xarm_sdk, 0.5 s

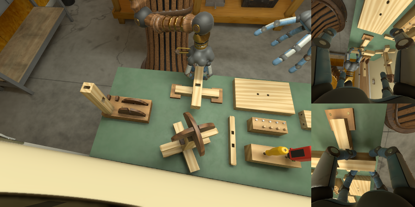R 502 155 96, 14 9 -99, -54 84 0, 60, tips 0 -41 178, 40 -3 177, -3 39 177, -40 3 177. L 532 443 268, 10 -57 -82, 60 69 -41, 195, tips 0 110 179, 110 0 179, 0 -110 179, -110 0 179. Base. Camera 990 -24 802, -41 -7 -91, 1 100 -8
right.set_servo_cartesian([502.0, 155.3, 95.7, 179.7, 9.5, -147.0])
right.set_gripper_position(261)
right.move_thumb(0.0, -40.9, 177.7)
right.move_index(40.0, -2.5, 176.8)
right.move_middle(-2.9, 38.6, 176.7)
right.move_ring(-40.0, 2.8, 177.2)
left.set_servo_cartesian([532.1, 443.3, 267.9, -153.4, 24.2, 150.2])
left.set_gripper_position(850)
left.move_thumb(0.0, 109.8, 178.8)
left.move_index(109.9, 0.0, 178.8)
left.move_middle(0.0, -109.9, 178.8)
left.move_ring(-109.8, 0.0, 178.8)
base.move(0.0, 0.0, 0.0)

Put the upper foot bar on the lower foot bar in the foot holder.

right.set_servo_cartesian([495.9, 160.1, 80.8, 179.6, 9.1, -146.0])
right.set_gripper_position(193)
right.move_thumb(0.0, -31.4, 173.8)
right.move_index(28.9, 8.3, 172.7)
right.move_middle(8.8, 29.4, 173.5)
right.move_ring(-28.1, -9.2, 172.2)
left.set_servo_cartesian([532.3, 442.6, 268.1, -153.4, 24.2, 150.2])
base.move(0.0, 0.1, 0.0)
